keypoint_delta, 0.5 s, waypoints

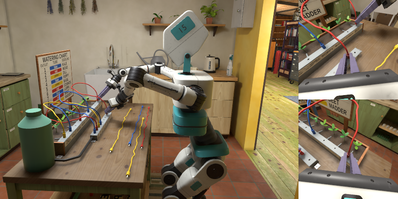R -371 466 1698, -65 69 -33, -45 0 89, 12. L -272 503 1495, -57 62 53, 68 1 73, 12. Base. Camera 570, 0 27 96, 100 -1 0

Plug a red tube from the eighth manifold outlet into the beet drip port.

R501514502494501510504501489 L501514499493501490509501508 B500500500
